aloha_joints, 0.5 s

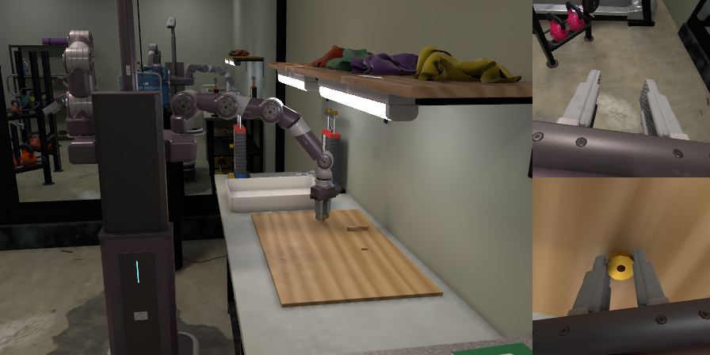R joints 105 90 -7 56 0 41 -135, -75 -696 42, 0 0 -100, -49 87 0, 29. L joints 7 -1 55 85 94 -54 131, 459 420 403, 23 85 -48, 96 -27 -2, 46. Torso joints 893. Base. Camera -1746 -223 662, 95 -14 -26, -15 -99 0
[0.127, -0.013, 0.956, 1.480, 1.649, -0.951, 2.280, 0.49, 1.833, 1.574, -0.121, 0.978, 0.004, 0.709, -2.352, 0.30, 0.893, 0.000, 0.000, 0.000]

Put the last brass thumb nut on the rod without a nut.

[0.127, -0.014, 0.956, 1.481, 1.649, -0.951, 2.280, 0.49, 1.832, 1.472, -0.112, 1.066, 0.004, 0.719, -2.351, 0.01, 0.893, 0.000, 0.000, 0.000]
